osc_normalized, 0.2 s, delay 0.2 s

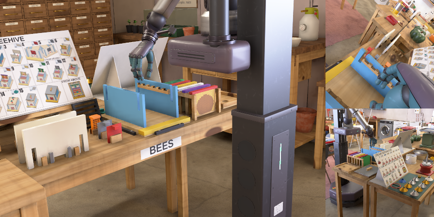R 457 15 184, -3 0 -100, -19 98 1, 34, tips 15 22 124, 23 71 125, 6 71 125, -10 41 64, -21 39 59. Base. Camera -788 969 501, 74 -62 -28, -65 -76 -5

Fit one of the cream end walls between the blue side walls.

[-0.070, 0.287, -0.016, 0.012, 0.000, 0.238, 0.29, 0.000, 0.000, 0.000, 0.000, 0.000, 0.000, 0.000, 0.000, 0.000, 0.000, 0.000, 0.000, 0.000, 0.000, 0.000, 0.000, 0.000, 0.000]
